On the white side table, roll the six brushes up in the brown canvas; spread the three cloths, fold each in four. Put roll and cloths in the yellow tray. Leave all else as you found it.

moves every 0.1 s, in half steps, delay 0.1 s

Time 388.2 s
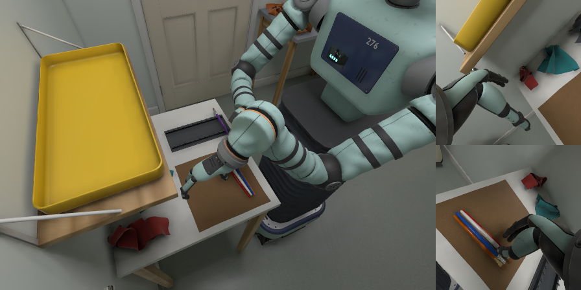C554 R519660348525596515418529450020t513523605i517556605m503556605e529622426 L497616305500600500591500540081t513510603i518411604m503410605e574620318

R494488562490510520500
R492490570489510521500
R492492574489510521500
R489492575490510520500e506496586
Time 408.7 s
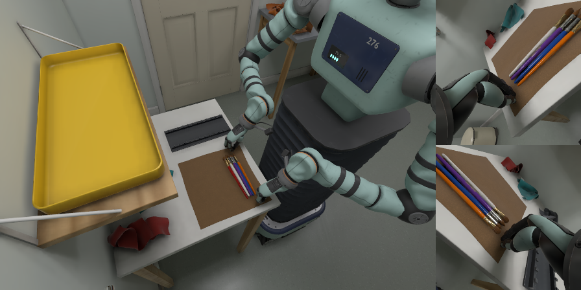C554 R521674374502600501409503459000t512537604i518546606m503543605e537627458 L544674322502600501591498541000t512464604i517455606m503456605e633636301

R502488501 L502486501i500506499m500505500
R502488501i500493498 L502488501i500504499m500502499
R502490501t501506498i499495498m501496498 L502492501t502488496i499508497m501504498
R503492499t501501500i499499500m501502499 L502492501t501499499i500502499m500500499
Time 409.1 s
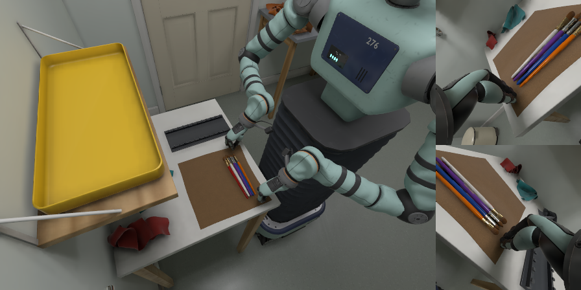C554 R521672374503600501409503459000t512536605i518542606m503540607e537627458 L544672322502600501591498541000t512464605i518456606m503459606e633636302

Rt501501499
hold
Lt501497498i500503499
Rt501503499i500499500
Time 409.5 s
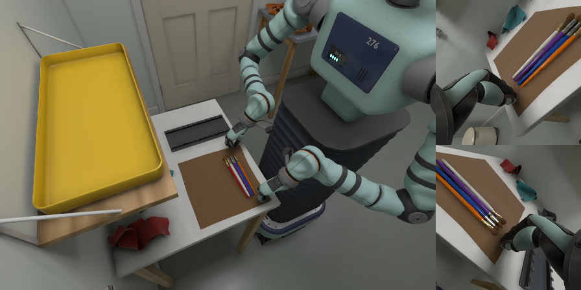C554 R521671373503600501409503459000t512535605i517542606m504542606e537627458 L544671322502600501591498541000t512464605i518457606m503458605e633636302

Rt501504499i500498499m500499499 Lt501496499i499504499m501501499
Lt501495499i499504499
R501498503t501504499
Rt501505498i500497499 Lt501496499i500503499m500501500
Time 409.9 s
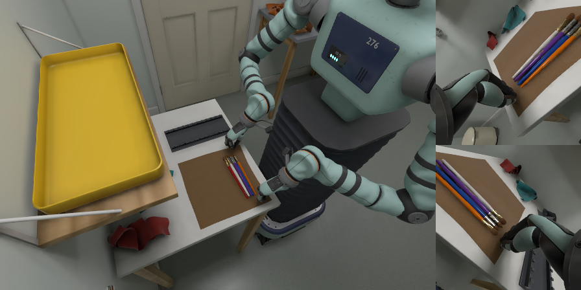C554 R521671373503600501409503459000t512535605i518543606m504542605e537627458 L544671322502600501591498541000t512464605i518457606m504458605e633636302

Lt501497499
Li500502499
Lt501498499i500501499
hold
Lt501497499
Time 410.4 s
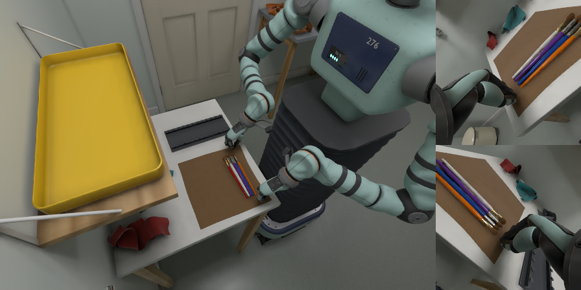C554 R521671374503600501409503459000t512536604i518543606m504542605e537627458 L544671322502600501591498541000t512465605i518459605m504458605e633636302

Lt501496499
hold
Rt500504499
hold
Lt501497499i500499500
Rm500498499
Ri500497499
hold
hold
hold
hold
hold
hold
Lt500496498i501499500
hold
hold
Li500499500
hold
Lm500501499
Lt501496499
hold
Lt501495499
hold
Lt500496499
hold
Lt500497499
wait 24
Lm500501500
hold
hold
hold
hold
hold
hold
hold
hold
Lt501496499
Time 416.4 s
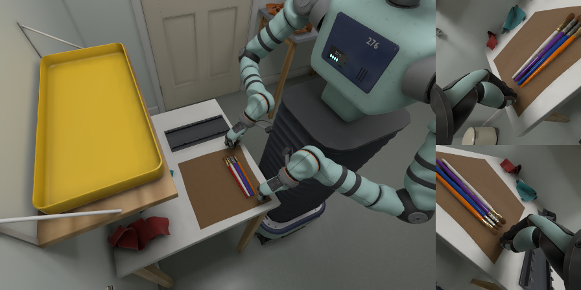C554 R521671374503600501409503459000t512536604i519543606m503542605e537627458 L544671322502600501591498541000t512465604i519458605m503459605e633636302

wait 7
R502496501
Re496508500 L500496500e498508499
R500496500e496518500 Le496520500
R500496500e496528498 Le496530503
Re496534498 L502494501e496534504
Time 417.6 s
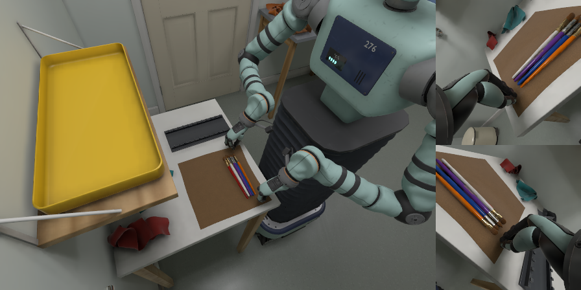C554 R521671374503600501409503459000t512536604i519543606m503542605e537629458 L544671322502600501591498541000t512465604i519458605m503459605e632638302

Re497540496 L501494503e492540507
Rt500503498e498546495 Le491546509
Re497550492 Le488548510
Re498550490 Le487548512
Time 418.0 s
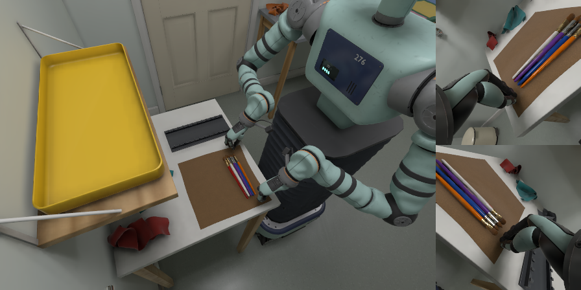C554 R521671374503600501409503459000t512536604i519543606m503541605e536637457 L544671322502600501591498541000t512465604i519458605m503459605e631646303

Rt501504499e499548488 Le487546513
R502498501e502544487 L502498501e488542514
Re501536489 Le488534514
R502498501e502526492 Le491524509
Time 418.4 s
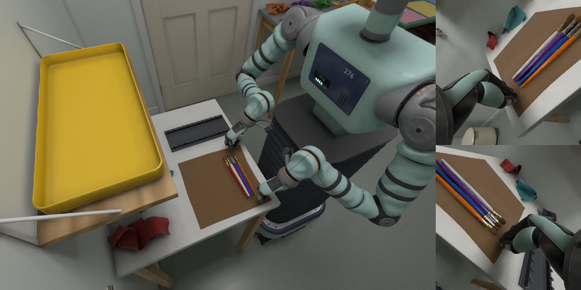C554 R521671374503600501409503459000t512536604i519543606m503541605e536648455 L544671322502600501591498541000t512465604i519458605m503459605e628656306

Re501516494 L502498501
hold
hold
hold
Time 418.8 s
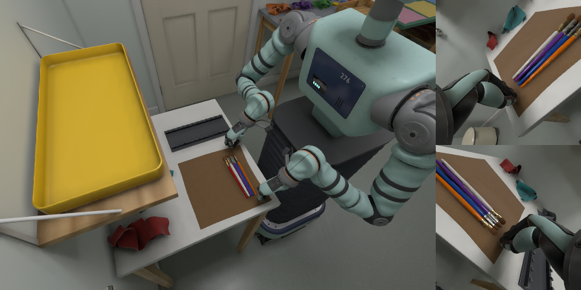C554 R521671374503600501409503459000t512536604i519543606m503541605e537652453 L544671322502600501591498541000t512465604i519458605m503459605e627660308

hold
hold
Li500501499
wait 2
Lt501497499i500499500
hold
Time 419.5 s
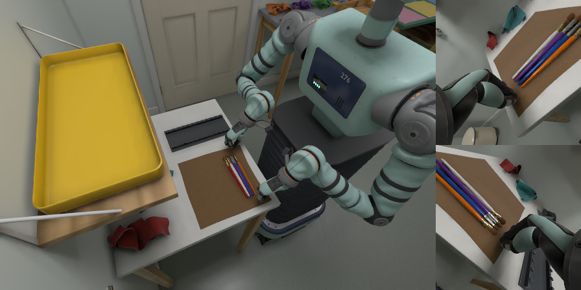C554 R521671374503600501409503459000t512536604i519543605m503541605e537652453 L544671322502600501591498541000t511466605i518459605m503459605e627660308

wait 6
Ri500498499
hold
hold
hold
Rt500503499
Lt500497499
hold
hold
R498498499 L498498499 B499500500
R493498496t500504499 L493498496 B496500500
R489498495 L488498496 B493500500
R487496494 L487496496 B490500500
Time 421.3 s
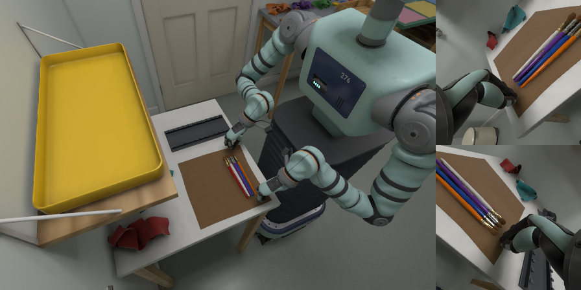C554 R520671374503600501409503459000t512536604i519543605m503541605e537652453 L544671322502600501591497541000t511466604i518459605m503459605e627660308

R481496493 L482496491 B488500500
R479496492 L479496489 B487500500
R479498489 L476498490 B487500500
R477498488 L478498491 B487500500
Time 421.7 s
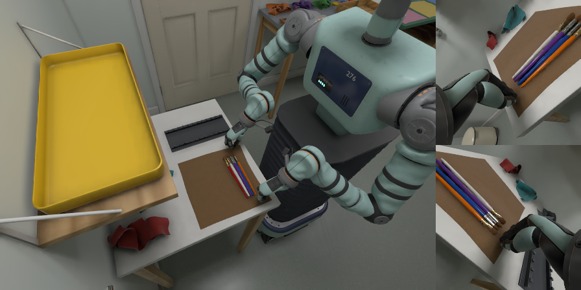C554 R521671374503600501409503459000t512536604i519543605m503541605e539651454 L544671322502600501591498541000t511466604i518459605m503459605e627660309

R478498491i499497499 L479498492 B487500500
R481496493 L484496492 B489500500
R487496494 L487496494 B492500500
R493498496 L491498496 B495500500
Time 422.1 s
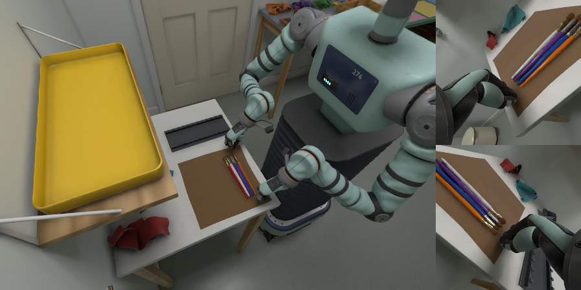C554 R521671374503600501409503459000t512536604i519543605m503541605e541649454 L544671322502600501591497541000t511466604i518459605m503459605e628659310

R496498498
L500498500
hold
L502496501
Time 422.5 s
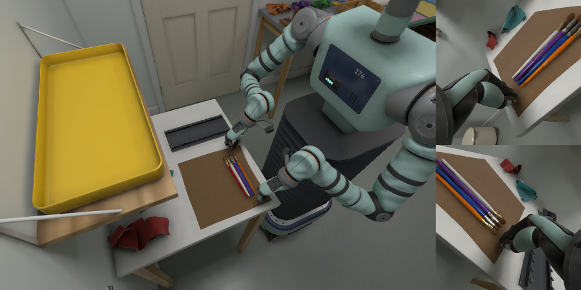C554 R521671374503600501409503459000t512536604i519543605m503541605e541649454 L544671322502600501591498541000t511466604i518459605m503459605e628659310

hold
Lt501496499
hold
hold
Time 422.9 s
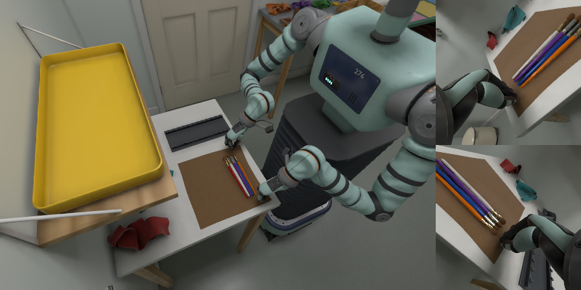C554 R521671374503600501409503459000t512536604i519543605m503541605e541649454 L544671322502600501591498541000t511465604i518459605m503459605e628659310

hold
R506492501498498504500 L505492503500502504500
R513488502494494508500t500498500i500503501m500504501 L510488507497506510500t500502500i501495501m500495501
R516486504490492511500t500483501i501516502m500517502 L513486511497508514500t500517502i501481503m500484502
R518484504489490513500t500471501i500532501m500532502 L514484512498510517500t500530501i502466502m499470501
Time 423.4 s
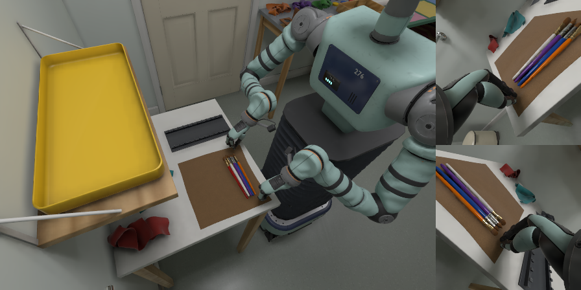C554 R522670374499600498410498457000t512535604i519544606m503543605e541649456 L545670323497600500592503538000t511466604i519458606m503456606e630659309

R521484504488488514500t500469500i500529500m500525500 L516484513497512519500t501530499i500468500m500475499
R521484504487488516500i499520498 L518484513496514521500i499479498
R522484504487486518500m500508498 L518484513497514523500t501509498i499487497m501490498
R522484504484486519500i499502499 L518486513497514523500i499493497
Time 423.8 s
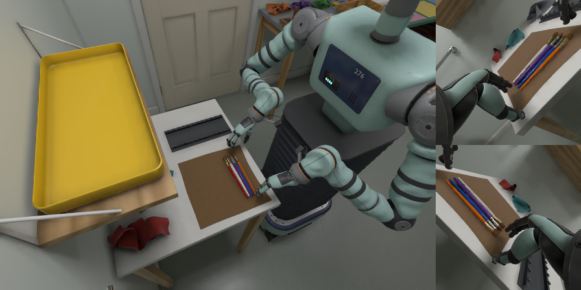C554 R526667374487598488415483450055t512505605i519575606m503571606e541647462 L548667326482598498594517529055t512496605i519427608m503430605e638656303

R522486504484486519500t501499499i499500499m500504499 L518488513497514523500i499498498m500496500
R521490502485486517500t501500500 L516488513497514523500
R520492501486486515500m500501500e491480527 L514492512496514521500t500499500
R517494502487486516500 L513496511497512519500i500501500
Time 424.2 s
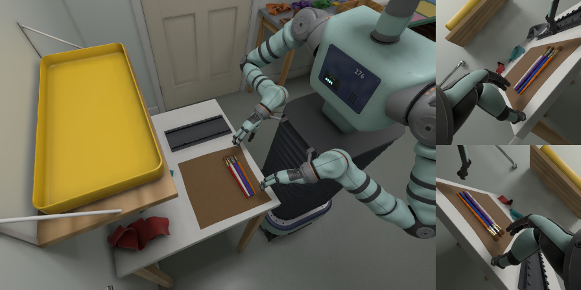C554 R530664374476594475425466444060t513503604i518576605m503575605e541644470 L551664329465594499592535519061t513497604i518424605m503424605e648652297

R514498503488488514500 L508498511497512519500e529478479
R513502502488488514500 L506502510496512521500e527478482
R512504499486488515500 L507504508498512521500
R512508499486488515500 L509508509498512521500
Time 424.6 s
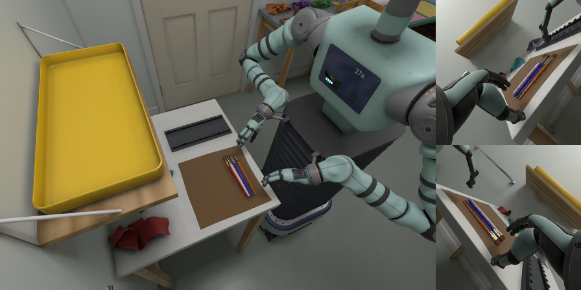C554 R533664374468588464435452441060t513503605i518576605m503576605e540640475 L552664331451587500587548509060t513497604i518424605m503424605e654647293

R513510497487488516500 L506510510496512521500
R512512499487488516500 L504512509496512521500
R512514499487488516500 L504512509497512519500
R512514499488488514500 L504512509498512517500
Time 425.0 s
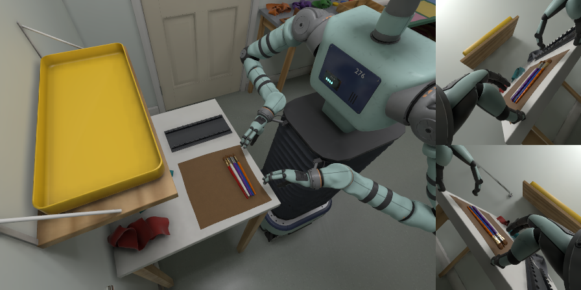C554 R535667373462579452447439441060t513503605i518576605m503576605e542639478 L552667333439579503579561500060t513497604i518424605m503424605e661645294

R507512499490490511500e498498504 L504514506498510517500
R507514499491492509500e497498501 L504516506498508513500
R504514500494494508500 L504514504498506508500
R504512500496496504500 L504512502499504506500
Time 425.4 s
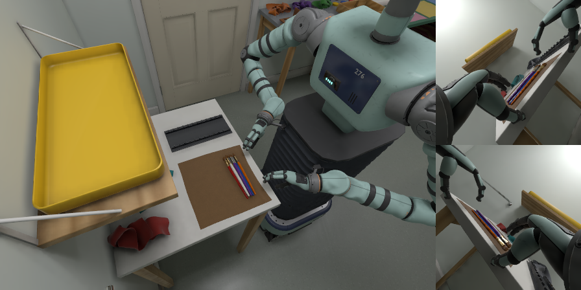C554 R537670372459572444457430442060t513503605i518576605m503576605e542638480 L553670334431572507572569493060t513497604i518424605m503424605e666646299

R503512499 L501512503
R500512500 L500512500
R498512499 L498512499
R496512498 L496514498
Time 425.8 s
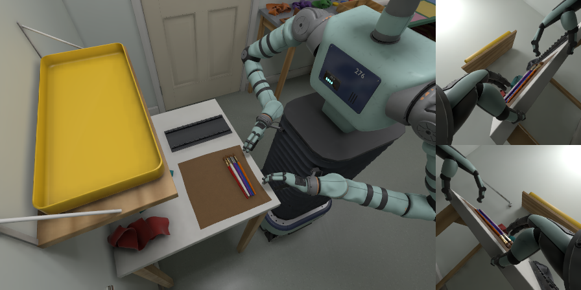C554 R537673372459571442459429443060t513503605i518576605m503576605e543639479 L553674334430571508570571493060t513497604i518424605m503424605e668648305

R496512498 L495512497
R496512498 L495510497
R495510497 L496508498
R495508497 L496508498
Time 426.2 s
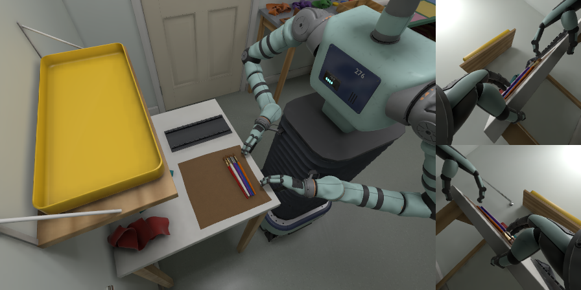C554 R535677371459571442459429443060t513503605i518576605m503576605e543640478 L551677334430571508570571493060t513497604i518424605m503424605e668650308

R495504497 L495506497
R492502498 L493504496
R490502497 L491502496
R493502496 L491502496
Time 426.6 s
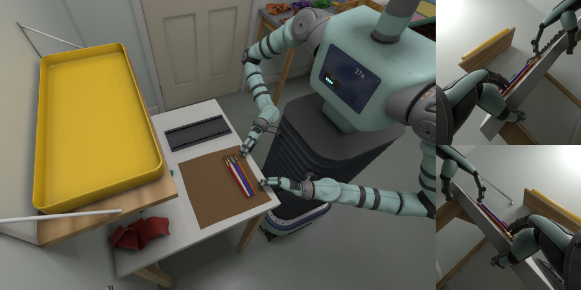C554 R533679371459571443459429443060t513503605i518576605m503576605e543640478 L550679333430571508570571492060t513497604i518424605m503424605e666651309

R495500497 L495500497
R496500498 L496498498
R498500499
hold
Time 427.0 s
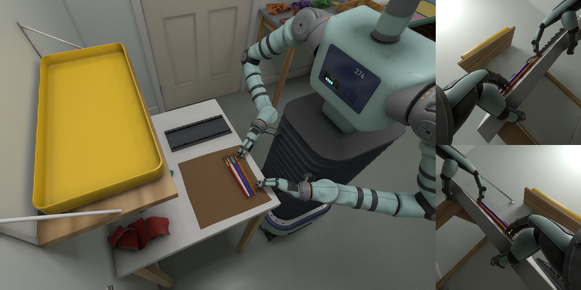C554 R532679370459571443459429443060t513503605i518576605m503576605e543640477 L548679332430571508570571493060t513497604i518424605m503424605e665651309

hold
L502498501
R502500501 L502502501
R502502501 L500504500
R502504501 L502504501
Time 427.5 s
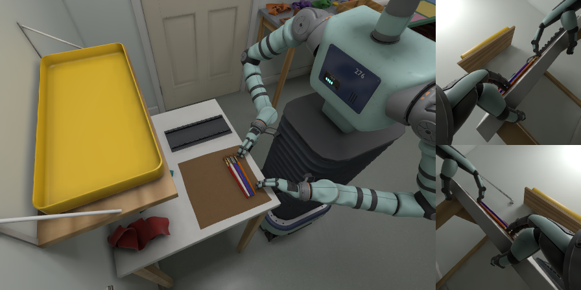C554 R532680370459571443459429443060t513503605i518576605m503576605e543640477 L548680332430571507570571493060t513497604i518424605m503424605e665652309

L502504501
R503502499 L502502501
L502500501
R500502500
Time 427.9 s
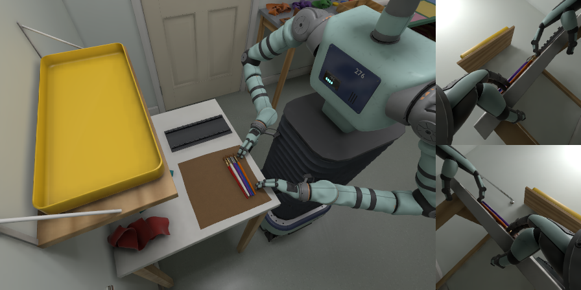C554 R532681370459571442459429443061t513503605i518576605m503576605e543641476 L548681332430571508570571492060t513497604i518424605m503424605e665652311

L500500500
R502502501
Ri500498501 L502500501i500501500
Rm500498500
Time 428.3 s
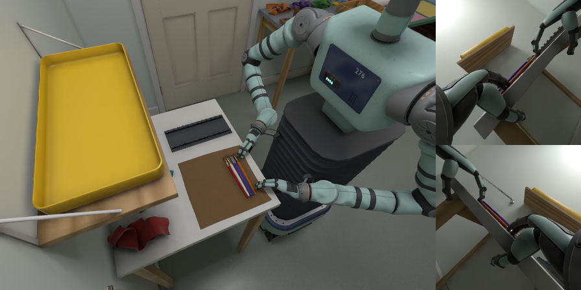C554 R532681370459570442459429443062t513503605i518578605m503577605e543641476 L548681332430571508570571493061t513497604i518424605m503424605e665652312

R502500501 L504500500
R504500502i500496500m500497500 L506500501i500502500m501502500
R507500504i500495500 L507500504
R509500504m501496500 L509500504i500503500
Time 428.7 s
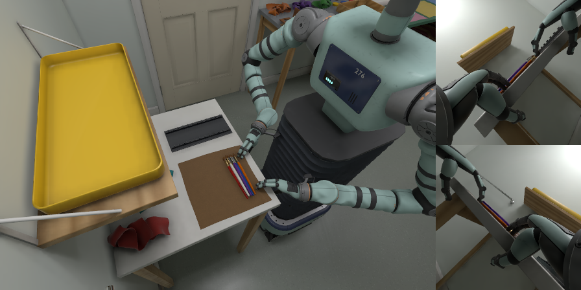C554 R533681370458570442459429443062t513503605i518578605m503577605e544641476 L549681333430571507570571493062t513497604i518423605m504423605e666652313

R511502505i500495501 L511498505m500504500
R513502506i500494501 L513498506i500504500
R513500506m500496500 L513500506
R513500506i500493500m500495500 L513500506m500504500
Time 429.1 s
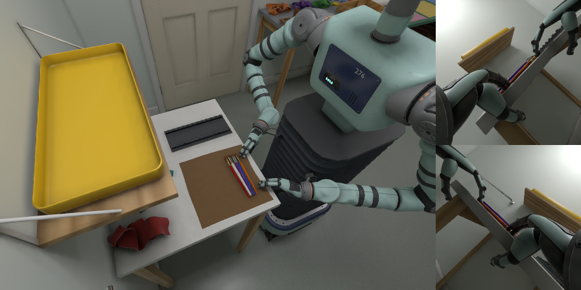C554 R535681371458570442459429443062t513503605i518578605m504577605e545642477 L551681334430571507570571493061t513497604i518423605m504423605e668652314

R514502507i500493500 L514500507i500504501
R515502505i500493500 L514500507m500505500
R513502504i500493500m500495500 L515500505
R513502506 L513500504
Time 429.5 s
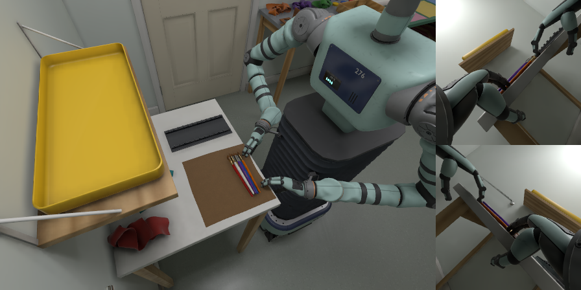C554 R537681372458570442459429443061t513503605i518577605m504576605e546642478 L553681335429570507570571493061t513497604i518424605m504424605e670651318

R513502506i500493500 L513500506
R513502506 L511500505i500504500m500505500
R511502505 L511500505
R509502504i500493501 L509500504i500504500
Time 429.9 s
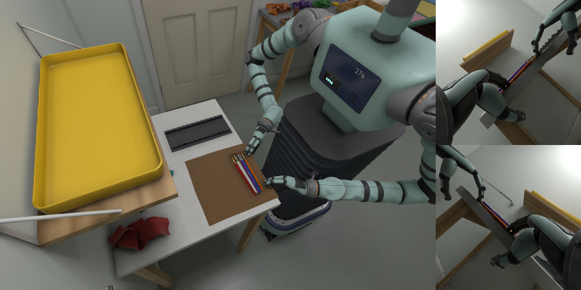C554 R539681373458570442459429443060t513503605i518576605m504576605e548642479 L556681336429570507570571493060t513497604i518424605m504424605e673650321

R507502504 L507500504
hold
hold
hold
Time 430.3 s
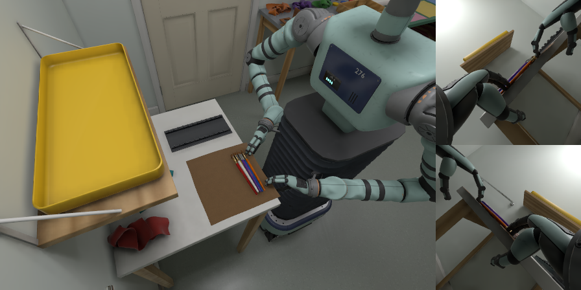C554 R540681374458570442459429443060t513503605i518576605m504576605e548642480 L557681336429570507570571493060t513497604i518425605m503424605e674650322

hold
hold
Rm499496500
hold
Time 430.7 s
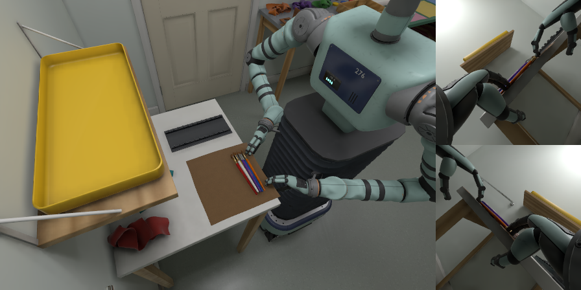C554 R540681374458570442459429443060t513503605i518576605m504575605e548642480 L557681336429570508570571493060t513497604i518425605m503424605e674650322

hold
R504502500 L502500501
R506502501 L504500502
R507502504i500493500m501497500 L506500501
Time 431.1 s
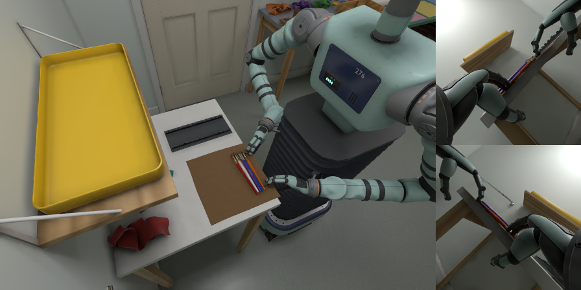C554 R541681374458570442459429443060t513503605i518576605m503575605e548642480 L557681336429570508570571493060t513497604i518425605m503425605e674650322

R507500504 L508500502
R507502504 L507500504
R505502503m500497499 L505500503
hold
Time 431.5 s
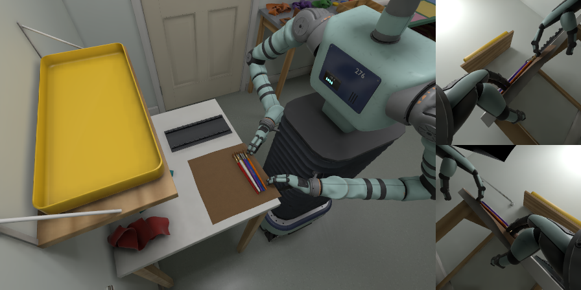C554 R542681375458570442459429443059t513503605i518573605m503575605e549642480 L558681337429570507570571493059t513497604i518425605m503425605e675649324

hold
Ri500498500m500498500 Li500501500
hold
Ri500497500m500497500 Lt500498500i500502500
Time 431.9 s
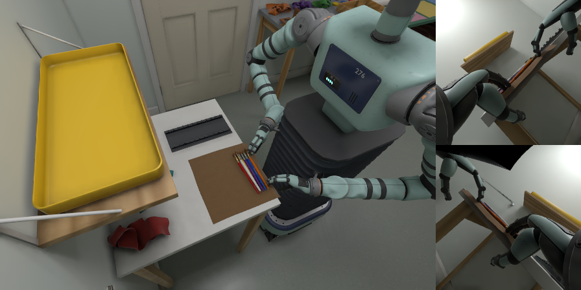C554 R542681375458570442459429443058t513503605i518572605m503575605e549642480 L559681337429570507570571492059t513497604i518426605m503425605e676649324

R500498500t500501500i500498500m500499500 L500498500
R500496500503500499500t500506500i500496500m500497500 L500496500m500503499
R499494497t500511500i499493500m500496500 L500494500501498498500t500498500i500501500m500501500
R499494497t501517499i499489499m500493500 L498494499t500493500i500504500m500502500
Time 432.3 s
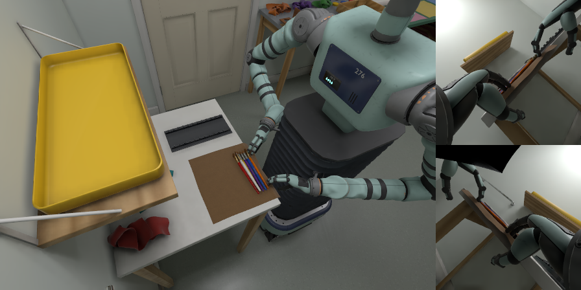C554 R542681375459571443459429442054t513506605i518571605m503574605e549642481 L558681337430571507570571493056t513495604i518427605m504426605e676649323

R497494496t500500499i500498500m500498501 L496492500t500496500i500503500m500503500
R496494498t500499500i500498500m500499501 L496492500t500496500i500505500m500505500
R496494498t500503500i500496500m500496500 L496494500t500496500i500505500m500505500
R496494496t500510499i500494499m500495499 L497494501m500505500
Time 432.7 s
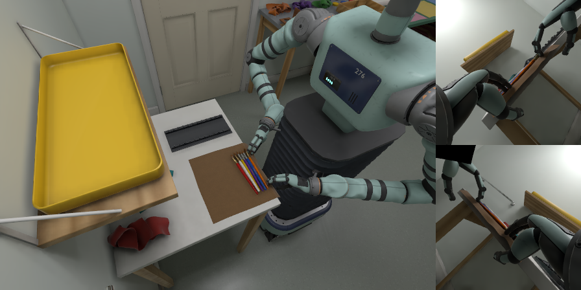C554 R541680374459571443459430442043t513512604i518565605m503571606e549642480 L557680337430571507571570493047t513490604i518431605m504430605e675649320

R496494496t500511499 L496492500t500496500i500505500m500505500
R497494496t500510498i500494499m500495499 Lt500499500i500501500m500501500
R497494496t500508499i500494500m500495500 L496494500t500494500i500504500m500501500
R496494498t500508499i500494500m500495500 L496494500t500498500m500502500
